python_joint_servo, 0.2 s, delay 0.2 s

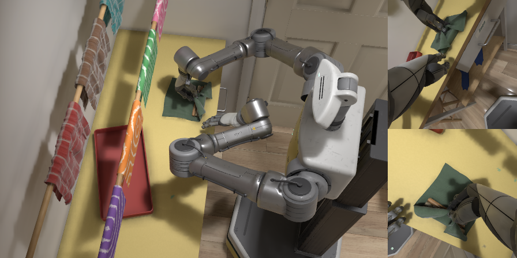R joints 36 46 -38 112 61 -105 50, 532 -254 801, -62 -4 -79, 78 6 -62, 0, tips 19 51 131, 26 62 136, 6 57 134, -11 55 132. L joints 80 6 -101 125 47 -101 120, 350 -121 790, -11 24 -96, -95 25 17, 39, tips 30 -105 101, 29 -155 105, 5 -165 110, -19 -156 105. Torso joints 675. Base. Camera 265 745 2441, 13 -46 -88, -96 -27 0
right.servo_j([0.628, 0.798, -0.657, 1.949, 1.067, -1.836, 0.876])
right.gripper.move(0.000)
right.move_thumb(0.019, 0.051, 0.131)
right.move_index(0.026, 0.062, 0.136)
right.move_middle(0.006, 0.057, 0.134)
right.move_ring(-0.011, 0.055, 0.132)
left.servo_j([1.399, 0.100, -1.769, 2.177, 0.814, -1.755, 2.091])
left.gripper.move(0.039)
left.move_thumb(0.030, -0.105, 0.101)
left.move_index(0.029, -0.155, 0.105)
left.move_middle(0.005, -0.165, 0.110)
left.move_ring(-0.019, -0.156, 0.105)
torso.move(0.675)
base.move(0.000, 0.000, 0.000)

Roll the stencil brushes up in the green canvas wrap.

right.move_thumb(0.021, 0.071, 0.122)
right.move_index(0.023, 0.046, 0.129)
right.move_middle(0.006, 0.052, 0.132)
left.servo_j([1.403, 0.099, -1.760, 2.146, 0.817, -1.738, 2.066])
left.move_thumb(0.030, -0.104, 0.101)
left.move_middle(0.005, -0.165, 0.111)
